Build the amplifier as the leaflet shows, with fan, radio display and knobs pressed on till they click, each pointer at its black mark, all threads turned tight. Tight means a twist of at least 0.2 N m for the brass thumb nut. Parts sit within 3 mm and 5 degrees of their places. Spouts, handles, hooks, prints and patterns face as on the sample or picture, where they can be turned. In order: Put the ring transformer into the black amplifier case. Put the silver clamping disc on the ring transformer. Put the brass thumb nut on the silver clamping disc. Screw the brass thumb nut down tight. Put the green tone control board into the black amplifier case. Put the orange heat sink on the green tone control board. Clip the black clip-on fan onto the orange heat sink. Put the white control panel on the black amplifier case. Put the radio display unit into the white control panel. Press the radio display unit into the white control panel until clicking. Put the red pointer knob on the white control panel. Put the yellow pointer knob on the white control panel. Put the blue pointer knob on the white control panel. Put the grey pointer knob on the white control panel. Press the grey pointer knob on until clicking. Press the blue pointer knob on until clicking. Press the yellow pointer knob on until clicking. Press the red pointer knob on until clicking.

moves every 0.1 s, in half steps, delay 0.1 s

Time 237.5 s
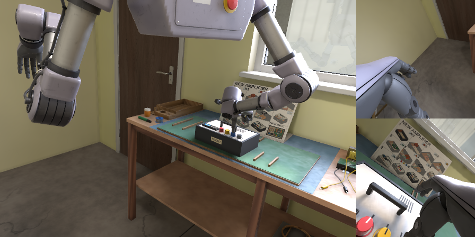C518 R583599536515598516566478572096t515487623i526606624m505607625r489540566l473538560e599529444 L379543469500600500557500418096t515512623i526395624m505394625r484394622l460398603e426543394

R488474517
R472484531t500499500
R468500530t496495498
R477514521t495494498
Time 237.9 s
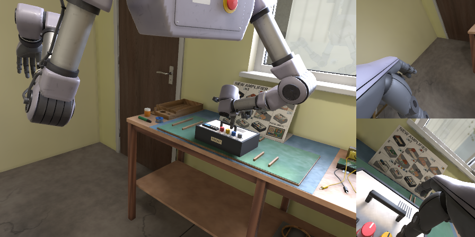C518 R579595540518596519566473570096t520493625i526606624m505607625r489540566l473538560e593533446 L379542469500600500557500418096t515512623i526395624m505394625r484394622l460398603e426543394

R491524509
R498528502
R500528498t499501500
R503532496
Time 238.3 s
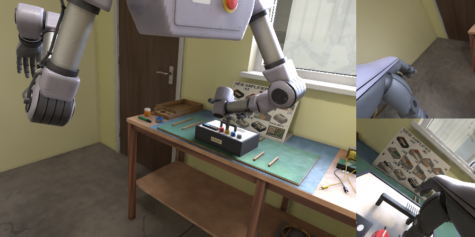C518 R577598543518596520566473570096t514484621i526606624m505607625r489540566l473538560e590535447 L379542469500600500557500418096t515512623i526395624m505394625r484394622l460398603e426543394

R503534494t502505502
R503532490t503507503
Rt505508503
Rt506509504
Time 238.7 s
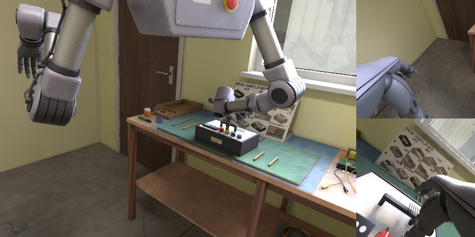C518 R576599544515597517566477571096t511484621i526606624m505607625r489540566l473538560e591535448 L380543470500600500557500417096t515512623i526395624m505394625r484394622l460398603e427543394

Rt507509504
R505520491
R505510491t508510503
R503494492t508510503
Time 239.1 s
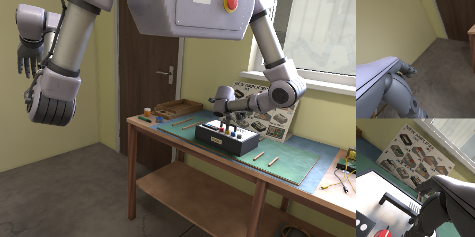C518 R576599543515598516566478571096t513486622i526606624m505607625r489540566l473538560e591535448 L380543470500600500557500417096t515512623i526395624m505394625r484394622l460398603e426543394

R500478500
R490474517t505508502
R473484533t500499500
R468500530t496495499
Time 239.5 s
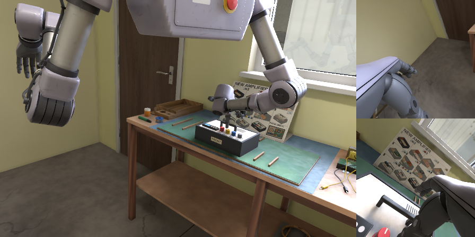C518 R575595544518597519566474570096t520495625i526606624m505607625r489540566l473538560e589537449 L379542469500600500557500418096t515512623i526395624m505394625r484394622l460398603e426543394

R477514519t496494499
R491524507t497496499
R498528502
R500528500
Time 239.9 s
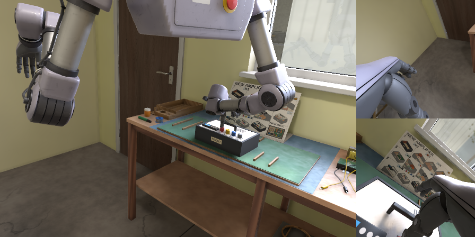C518 R571597548519596520566473570096t515485622i526606624m505607625r489540566l473538560e583539451 L379542469500600500557500418096t515512623i526395624m505394625r484394622l460398603e426543394

R502532498t501504502
R503534494t503506502
R503532490t504508503
Rt505509504
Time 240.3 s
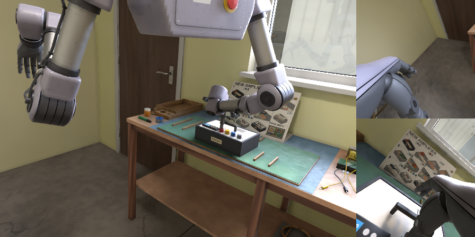C518 R571599549516597518566476571096t511483620i526606624m505607625r489540566l473538560e584539452 L380542470500600500556500417096t515512623i526395624m505394625r484394622l460398603e427543394

Rt506509504
Rt507509504
R506522489t508511504
R505510491t509512504
